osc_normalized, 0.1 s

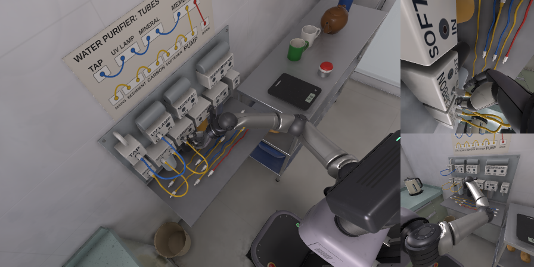R 636 48 998, 68 73 1, -8 9 -99, 14, tips 12 21 105, 13 58 105, 5 37 62, -8 34 55. Base. Camera 211 270 1786, 43 -31 -85, -75 -65 -15

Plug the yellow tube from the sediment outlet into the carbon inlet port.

[0.000, 0.000, 0.000, 0.000, 0.000, 0.000, 0.84, 0.000, 0.000, 0.000, 0.000, 0.000, 0.000, 0.000, 0.000, 0.000, 0.000, 0.000, 0.000, 0.000, 0.000, 0.000]
